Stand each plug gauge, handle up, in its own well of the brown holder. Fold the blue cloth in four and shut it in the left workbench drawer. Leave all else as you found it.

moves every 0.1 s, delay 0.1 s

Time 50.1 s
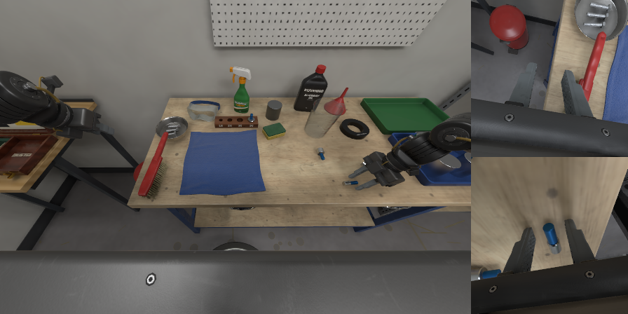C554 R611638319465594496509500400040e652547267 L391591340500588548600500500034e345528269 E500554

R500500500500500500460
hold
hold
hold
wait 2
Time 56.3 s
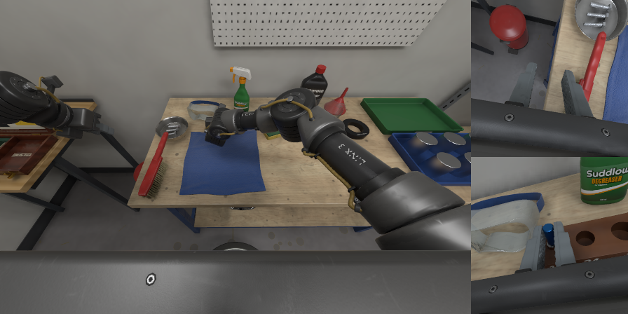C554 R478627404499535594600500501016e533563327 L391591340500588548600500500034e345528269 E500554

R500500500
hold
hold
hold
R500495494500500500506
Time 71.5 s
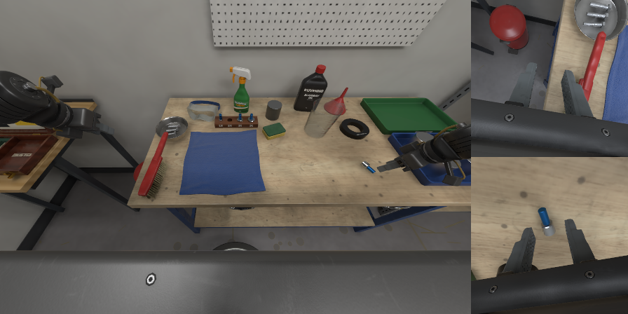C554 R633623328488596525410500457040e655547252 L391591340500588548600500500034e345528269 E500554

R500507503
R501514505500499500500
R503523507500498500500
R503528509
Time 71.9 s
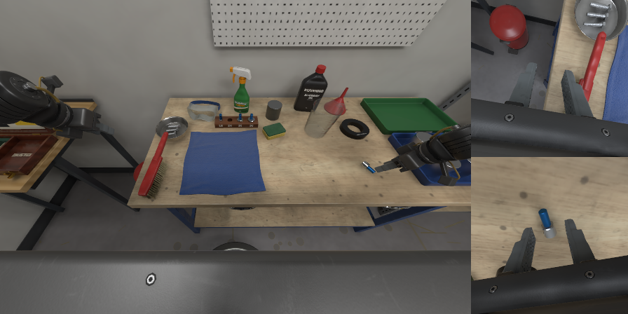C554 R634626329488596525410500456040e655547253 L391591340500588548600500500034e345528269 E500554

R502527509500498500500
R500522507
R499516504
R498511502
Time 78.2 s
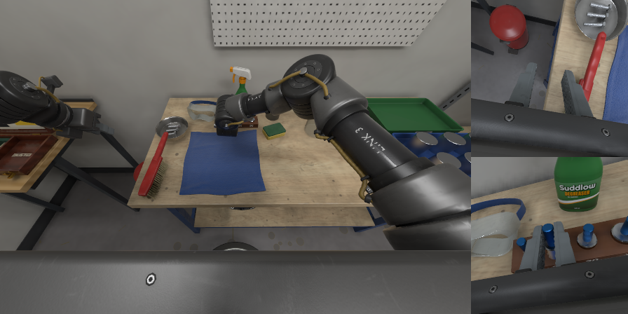C554 R489621403500544590600500501013e537547329 L391591340500588548600500500034e345528269 E500554

R501508508e505512500
R500505504503500500500e504512502
R500504501506500500500e504514500
R500503499510500500500e503515501
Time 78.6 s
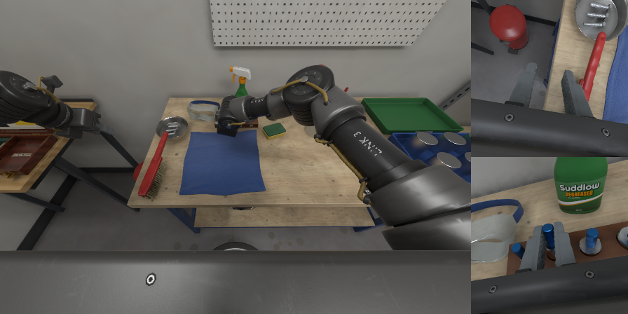C554 R489623406500542591600500501013e539552329 L391591340500588548600500500034e345528269 E500554

R501506497512500500500e503518501
R501509497510500500500e503519499
R501511498507500500500e501517498
R501508499504500500500
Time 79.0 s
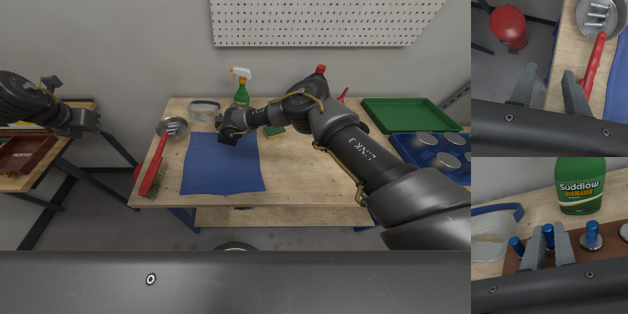C554 R489626405500530595600500501013e540559329 L391591340500588548600500500034e345528269 E500554

hold
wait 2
R500501501500500500521
hold
hold
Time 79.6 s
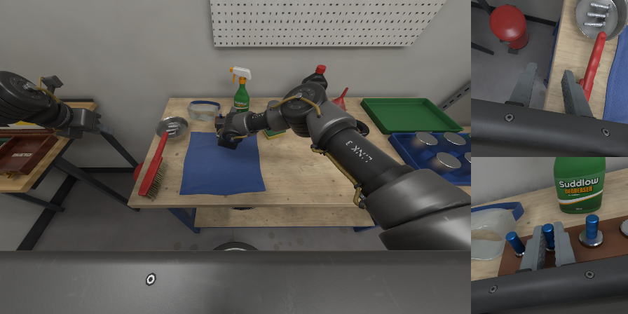C554 R489627405499527596600500501013e540561329 L391591340500588548600500500034e345528269 E500554

hold
hold
hold
hold
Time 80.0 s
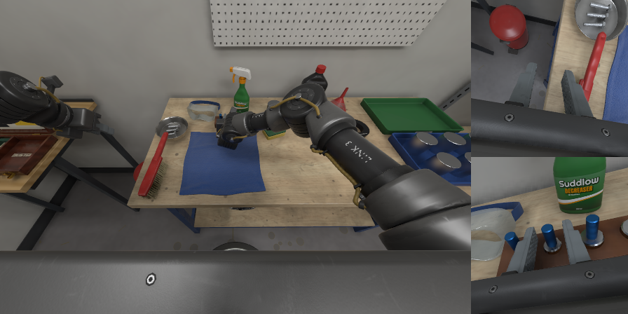C555 R489628405500527596600500501034e540562329 L391591340500588548600500500034e345528269 E500554

hold
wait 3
R500499499
hold
hold
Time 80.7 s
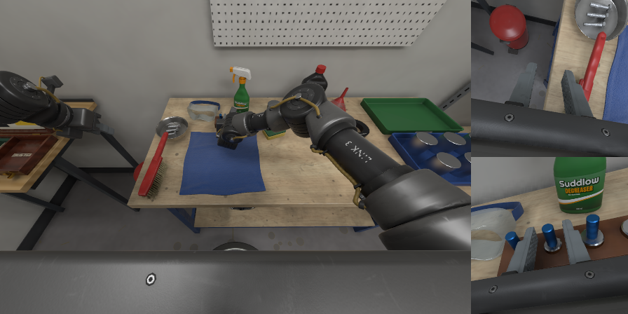C554 R489627405499527596600500501034e540562329 L391591340500588548600500500034e345528269 E500554

hold
R500495493500500500494 L505489503499504501494
R500489485 L512481507497510502500e509480508
R501480475498498498500 L526483517495520505500e519470522
R504475470496494496500 L539495525492530508500e528470538
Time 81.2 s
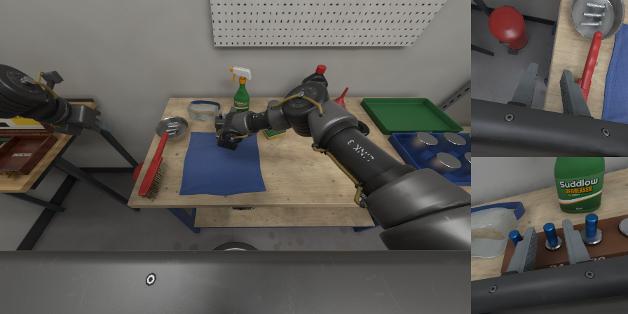C554 R489626402499527596600499501032e542561329 L393588341502589546600501494028e347525270 E500554

R506475472491487491500 L548510533490536509500e537478553
R508482478486481486500 L552520536490537509500e543488560
R510489484483477482500 L551529537491536509500e547498561
R512494487483476481500 L549532535492534509500
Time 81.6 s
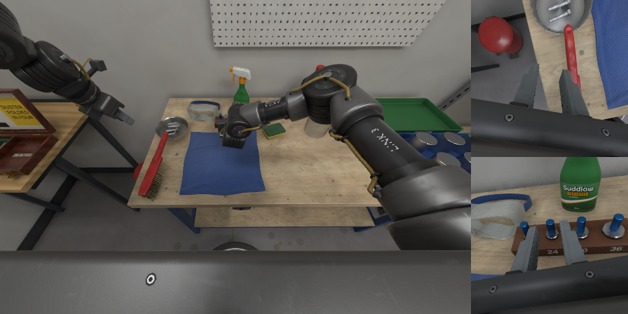C554 R490617392489537592598490516028e551550332 L409590353509594533588508454028e359516288 E500554

R514496489482476481500 L547536534492533508500
R515498491482476481500e534468495 L547537534492533508500
R516501493481475482500e534481496 L545540534492532508500
R516503494481475482500e526485496 L544542534492532508500
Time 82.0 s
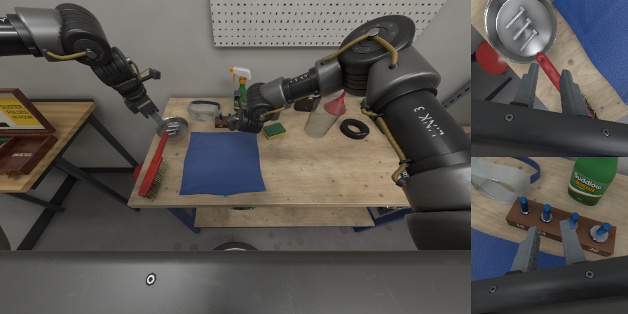C554 R495615388476560576584474547028e562532331 L427602366509598518559509420028e380518310 E500554

R517503495482475482500 L540544533492531508500
R517504495482475482500e504488497 L536545532492530508500
R518505496482476482500e498496499 L526541527495524506500
R518507498482476482500 L517533520497516504500e548533515
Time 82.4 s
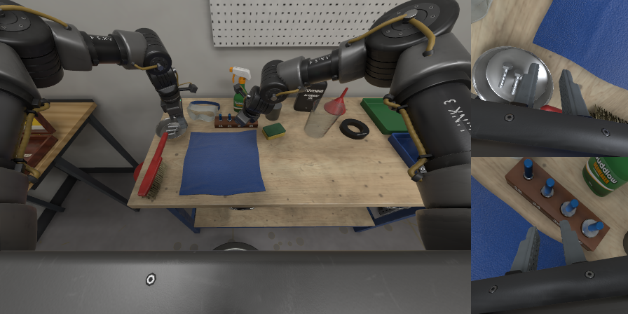C555 R501617386472582550557472577028e569527329 L442619378504600503520503402028e409527326 E500554

R518509499482476481500 L507520512499508502500
R517510499483476481500e464505502
R517512500483476481500e455518503
R517515501483477482500e446530502 L499500499
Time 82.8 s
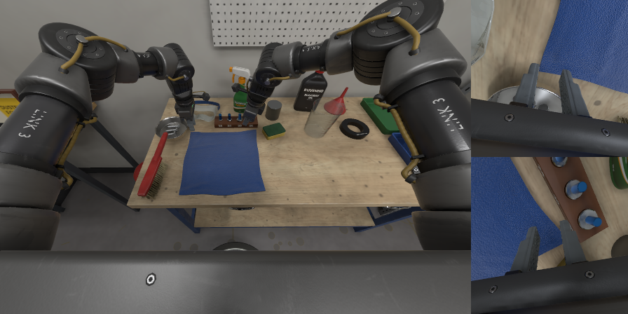C555 R508620385483596522523482596028e561527329 L447628384500600500505500400028e422536330 E500554

R514518504486482486500e442536499
R509519505490488490500
R505514504495493494500
R501505502
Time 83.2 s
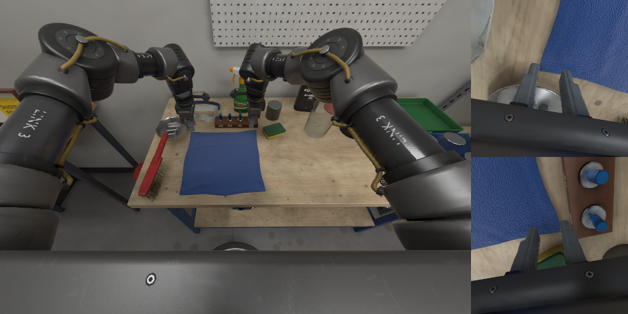C555 R514626387498600501497499600028e541539329 L447628384500600500506500400028e422536330 E500554

hold
hold
hold
R503506501 L501506501
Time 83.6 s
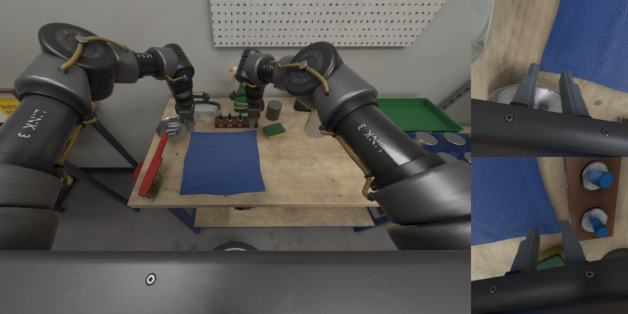C554 R514627388500600500494500600028e537541329 L447628384500600500506500400028e422536330 E500554

R505511502 L502511502
R506518501 L503518502
R505521502 L503520502
R503522501 L501521501e503520502
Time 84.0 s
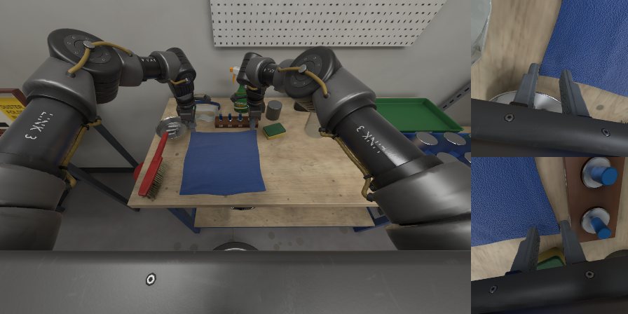C554 R516631388501600500494500600028e538544329 L448631384500600500506500400028e424538331 E500554

R501518501 L500518500e501519501
R499513499 L500512500
R499507500 L500507500
R500504499
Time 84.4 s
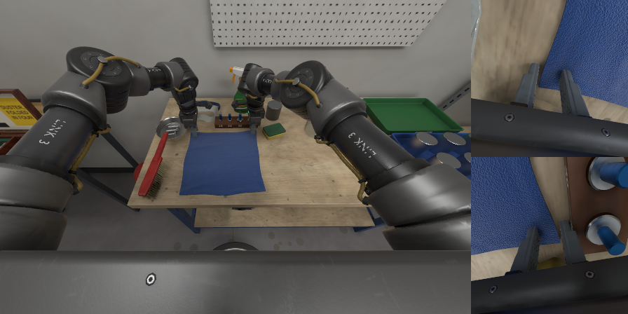C555 R516638388501600500494500600028e537550329 L448639384500600500506500400028e425545331 E500554

hold
L500502500
hold
L500502500
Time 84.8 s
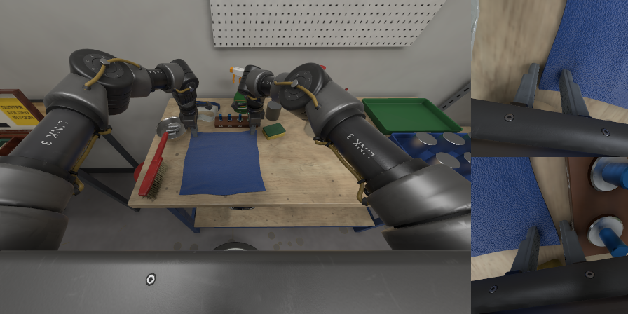C554 R516639388500600500494500600028e537550329 L448639385500600500506500400028e425546332 E500554

R500502500500500500472 L500502500500500500472
hold
hold
hold
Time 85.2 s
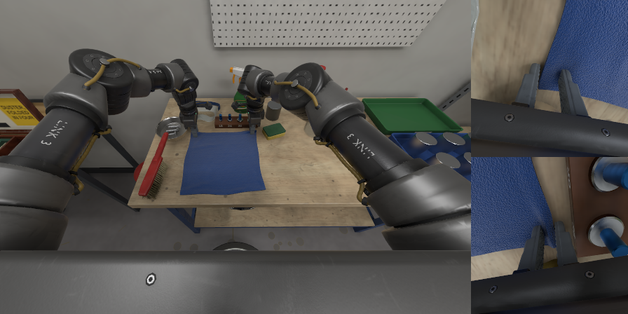C554 R516639388500600500494500600009e537550329 L448639385500600500506500400019e425546332 E500554

hold
hold
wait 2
R501496500 L499496500
R501488498 L499488498
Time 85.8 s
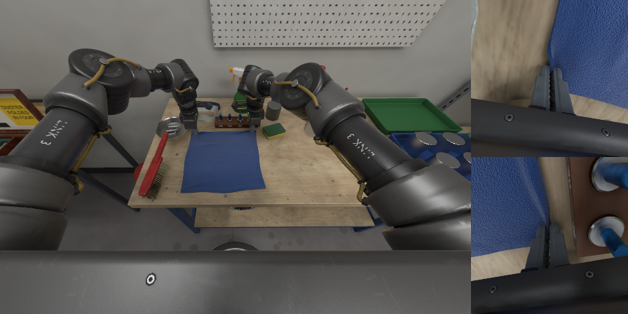C554 R516639388500600500495500600004e537550329 L448639385500600500506500400003e425546332 E500554

R501474492e516477504 L499474492
R500463483e526468504 L500463484
R500456472 L501456473
R501458463 L501459463
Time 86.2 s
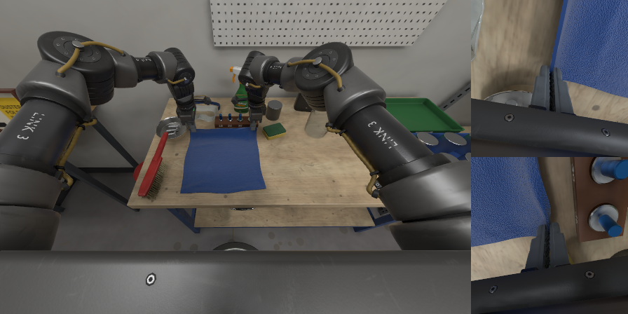C555 R516629384500600501495499600004e543542330 L448629380500600501506501400003e420538330 E500554

R501464457 L501466456
R500471452 L500472452
R500478449 L500478449
R501484447 L500484448e474484487
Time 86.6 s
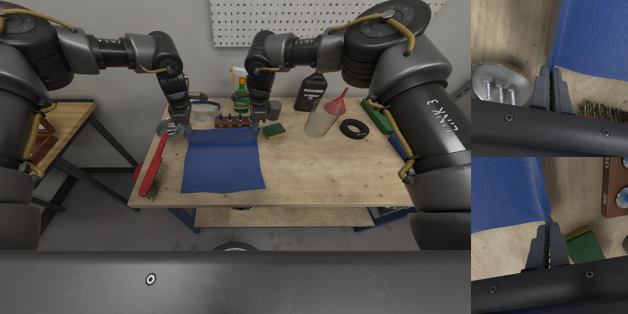C554 R516616368500600501494499600004e559528330 L448616364500600501506501400003e407527325 E500554

R501490445 L501490445e479479486
R501496444e520483493 L501496444e483483488
R501502443e514486494 L501502443e485491491
R501508444e510493497 L500508445
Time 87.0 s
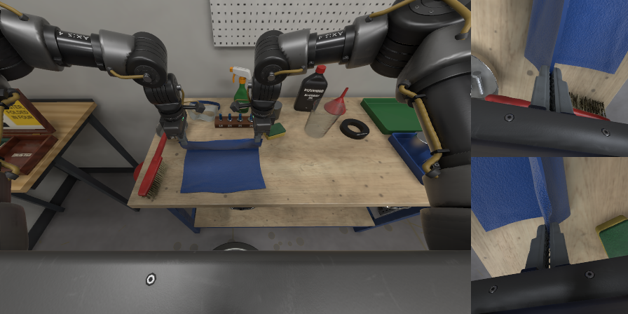C554 R517612346500600501494499600004e570520327 L449612342500600501506501400003e396519320 E500554

R500516446e506505501 L500516446
R501523449 L501522449
R501529455 L502529456
R501533462 L501533463
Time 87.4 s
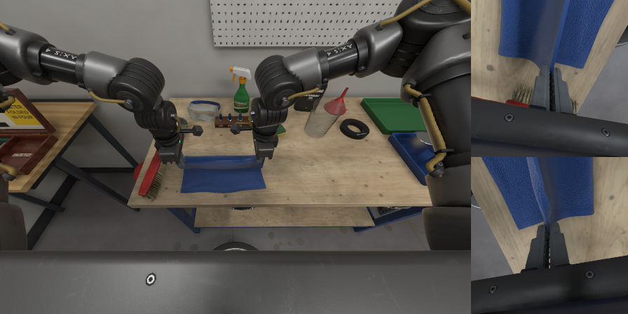C554 R517618328501600501494499600004e572522328 L449618324500600501506501400003e394522319 E500554

R501534472 L501534472
R500532482 L500532482
R500526491 L500526490
R500521495 L500521495
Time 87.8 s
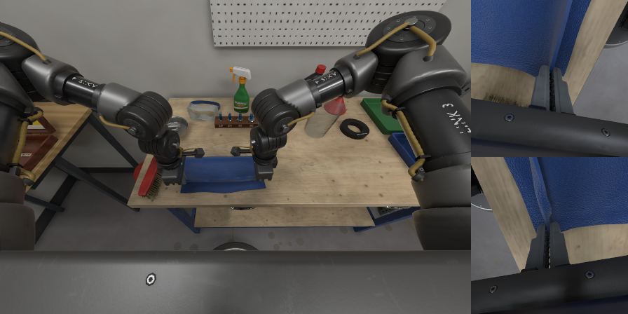C554 R517631319501600500494500600004e569531330 L449631315500600500506500400003e396532323 E500554

R500512498 L500511498
L500505499
hold
hold
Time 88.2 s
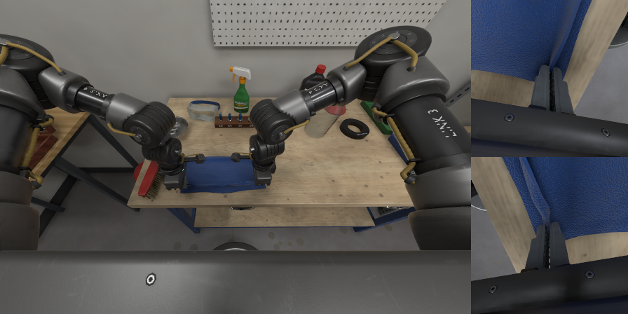C554 R517635318501600500494500600004e568536331 L449635314500600500506500400003e397537324 E500554

R501499500500500500514 L500500500500500500515
hold
hold
R500500500
hold
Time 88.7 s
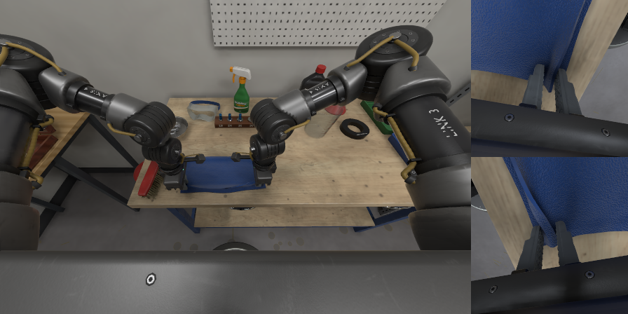C554 R517635318500600500494500600018e569536331 L449635314500600500506500400018e397537324 E500554

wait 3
R503487500500500500517 L500489501500496500520
R510474501 L499479502499490500500e497479495
R528466502 L499479505499478499500e493481494
R546469503 L499488508499467498500e490490494
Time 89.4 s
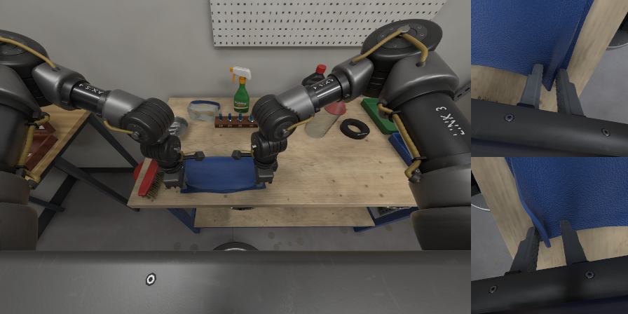C555 R519631318501600500495500600035e571532330 L449631314500600500511500401026e396534323 E500554

R561476504 L499498511498459498500e488500495
R566483506 L498502514498457498500e489503495
R567487506 L497501514498458498500e489503495
R567485506 L497497514498458498500
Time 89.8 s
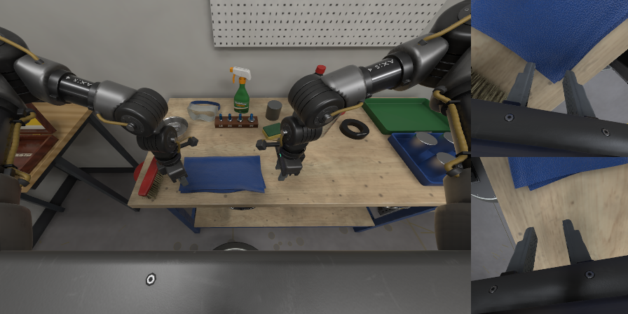C554 R539621320500600500494500600035e593524324 L448629318503600498555497417038e392532321 E500554

R566482505 L497492513498458498500
R564479504e559490455 L497489513498458498500
R563475505e553489452 L497487513499458499500
R562472505e546488450 L497489512499459499500
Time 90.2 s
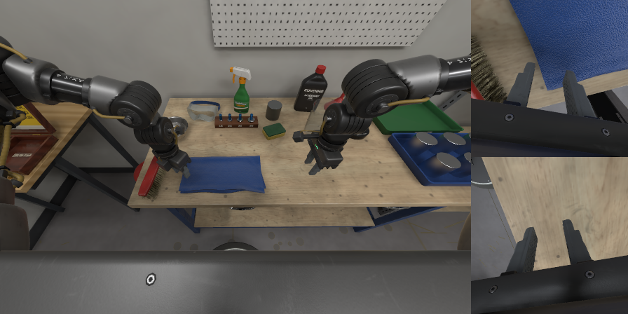C554 R564615322500600500494500600035e618522309 L447627323507600498591493458038e388532319 E500554

R560468505e538484450 L498498509499467499500
R558466505e531485453 L499507506499477499500
R548469505e523489462 L499509503499488499500
R536477503e514492473
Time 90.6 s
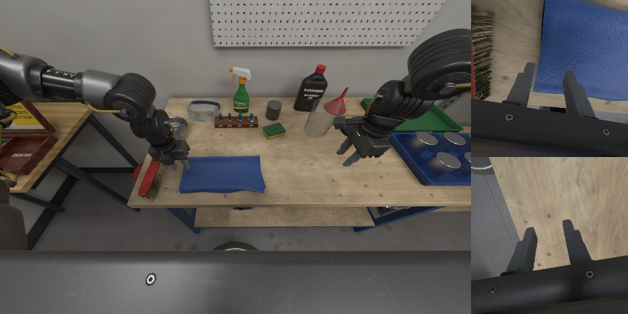C554 R586603324500600500494500600035e634517290 L446625327508600500600492502038e386532318 E500554

R521487502e505493486
hold
R501498501
hold
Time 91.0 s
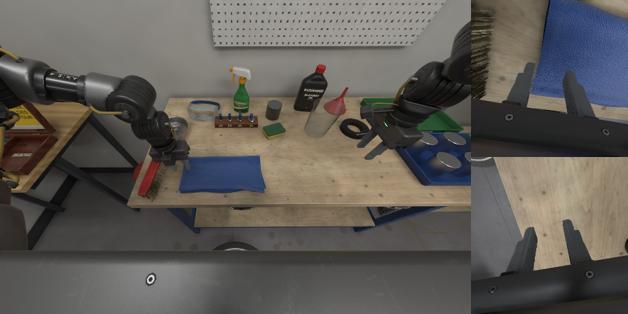C554 R596597325500600500494500600035e638514282 L446626327509600500599491506038e385532318 E500554

hold
hold
L501506501500502500500
L502513501500504500500
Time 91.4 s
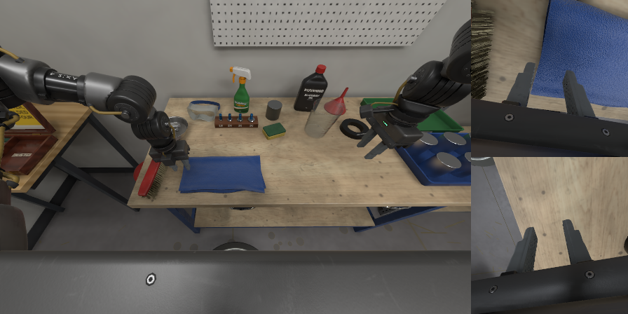C554 R596597325501600500494500600035e637514282 L446627327509600500599491506038e385533318 E500554

L502521501500505500500
L501523501500504500500
R500500500 L500522501
L500518500
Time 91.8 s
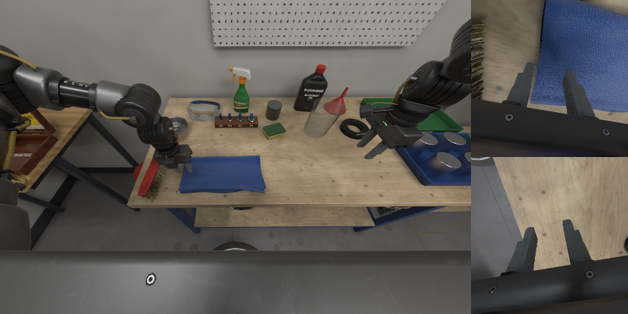C554 R596597325501600500494500600035e637514282 L447633328509600500600491500038e387537319 E500554

L500513500
L500508500
L500504500
hold
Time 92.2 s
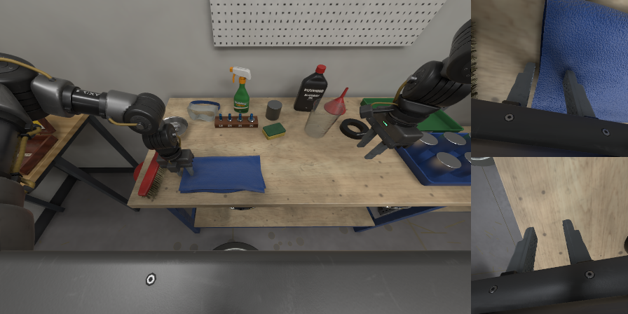C554 R596597325501600500494500600035e637514282 L447638328509600500600491500038e387542320 E500554

hold
L500502500500500500462
hold
hold
hold
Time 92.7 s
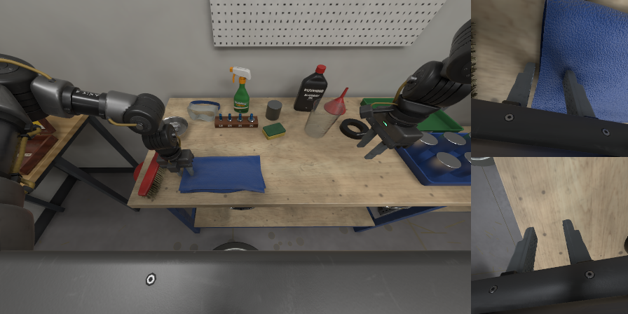C554 R596597325501600500495500600035e637514283 L447638328510600500600490500033e387542320 E500554

hold
hold
hold
hold
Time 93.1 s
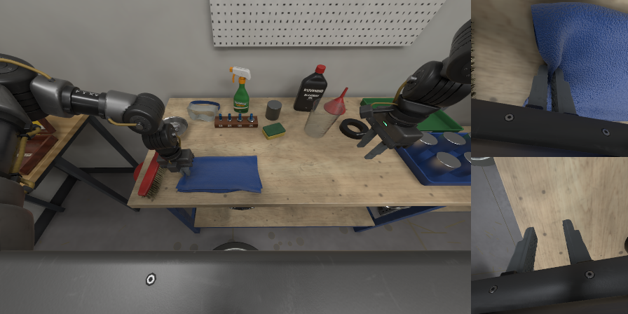C554 R596597325501600500495500600035e637514283 L447638328510600500600490500007e387542320 E500554

hold
L499497500e503492501
L501488500e506487501
L507474500500500501500
L515461499500500501500
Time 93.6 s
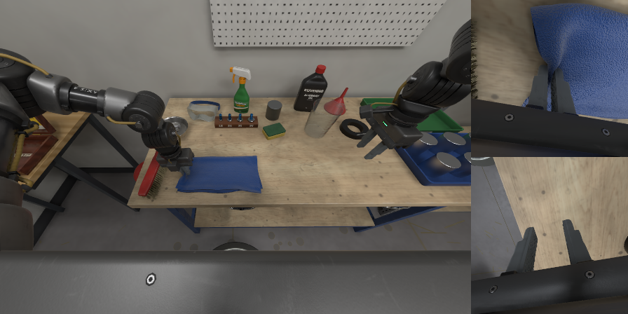C555 R596597325501600500494500600035e638514282 L448634328509600500600491500007e388538320 E500554

L527455499
L535457499500500502500
L543464500500500502500
L548470501500500503500e551472510
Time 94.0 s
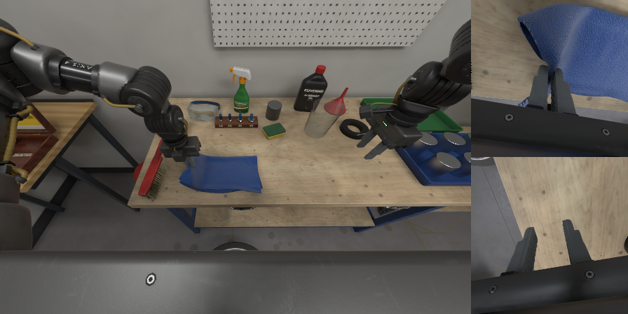C554 R596597325501600500495500600035e637514283 L458620328508600501600492500007e395529322 E500554

L553479500
L554486499500500502500
L556494498500500502500
L556501499500501502500
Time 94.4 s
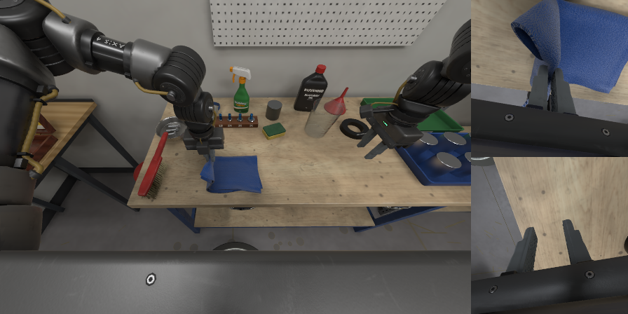C554 R596596325501600500494500600035e637514282 L478612328505600500600495500007e415520325 E500554

L555510500500501502500
L553518500500500502500e560512502
L547528499
L539534499500500501500
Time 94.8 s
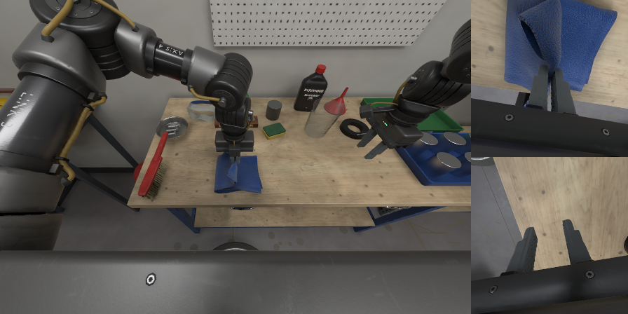C555 R596597325501600500494500600035e637514282 L499616328501600500600499500007e438523327 E500554

L527536500
L517534501501500501500
L508528500
L504522500
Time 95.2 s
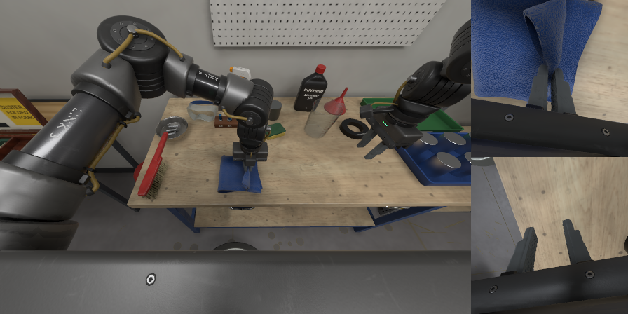C554 R596597325501600500494500600035e637514282 L509629328500600500600500500007e452532328 E500554

L501512499
L500505500
L499501500
hold
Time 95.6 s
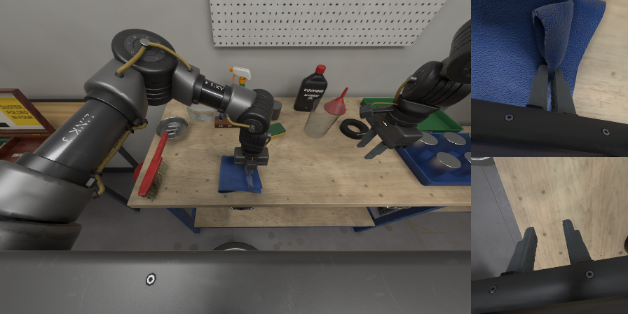C554 R596597325501600500494500600035e637514282 L509634328500600500600500500007e455537328 E500554

hold
hold
L499500500500500500519
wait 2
L500500500
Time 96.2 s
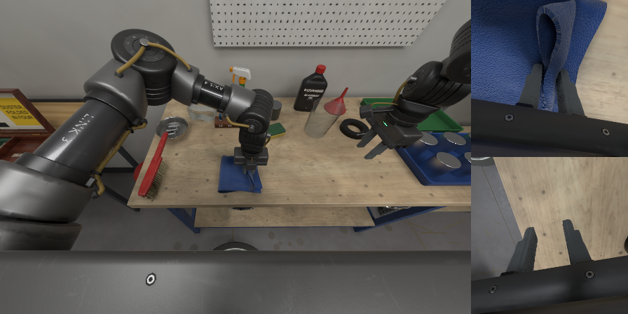C554 R596597325501600500494500600035e637514282 L509634328500600500600500500026e454537328 E500554

hold
hold
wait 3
L500498500
L500490500
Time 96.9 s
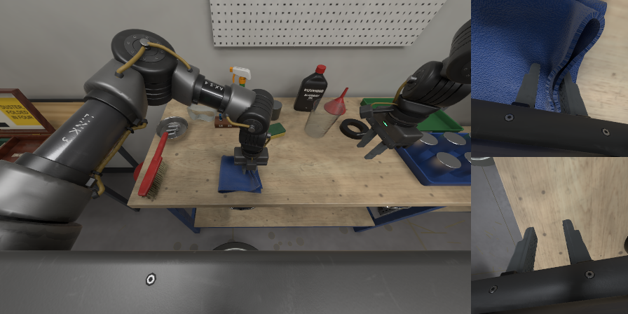C554 R596597325501600500494500600035e637514282 L509634328500600500600500500026e454537328 E500554

L500480500
L500468500
L500459499
L499454499e495465493
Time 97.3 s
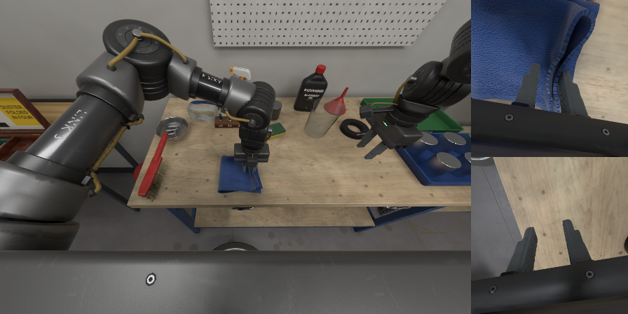C555 R596597325501600500494500600035e637514282 L509625328500600500600500500026e453529327 E500554

L500454499e495466492
L500461500e496471492
L500470500
L499483500
